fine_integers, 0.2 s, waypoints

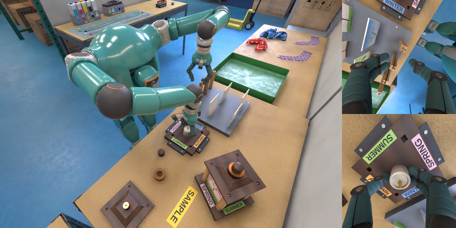R 432 -39 22, -1 0 -100, -82 58 1, 39, tips 0 -29 145, 12 27 146, -12 27 146. L 348 158 176, 0 1 -100, -92 -40 0, 42, tips 0 30 146, 12 -29 147, -12 -29 147. Base. Camera 658 -465 647, -42 54 -73, 78 62 1
43226,-3891,2177,14421,-27840,-85,3909,0,-2890,14522,1152,2734,14648,-1152,2725,14636,34777,15804,17597,-26205,17239,75,4206,0,3027,14568,1152,-2889,14661,-1151,-2889,14660,0,0,0

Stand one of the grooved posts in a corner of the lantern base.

43234,-3824,3856,14569,-27826,-194,4467,0,-3094,14522,1151,3043,14644,-1152,3045,14633,34687,14472,13631,-26241,17246,13,4246,0,3019,14572,1151,-2903,14683,-1152,-2904,14683,-4,3,1
